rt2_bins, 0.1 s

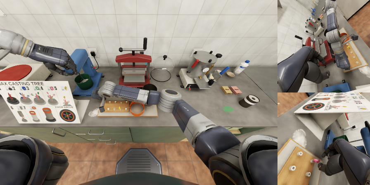R 478 268 78, 34 0 -94, 12 99 5, 9, tips 15 30 124, 15 64 125, 6 43 74, -10 40 66, -22 39 59. L 441 321 351, 24 4 -97, -19 98 -1, 12, tips 15 -28 124, 15 -66 125, 7 -43 74, -9 -40 66, -21 -39 59. Base. Head 0 53. Camera 108 3 640, 61 0 -80, 0 -100 0

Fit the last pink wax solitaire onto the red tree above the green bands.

0 129 128 123 128 128 127 231 128 128 128 128 128 128 128 128 128 128 128 128 128 128 128 128 128 128 128 128 128 222 128 128 128 128 128 128 128 128 128 128 128 128 128 128 128 128 128 128 128 128
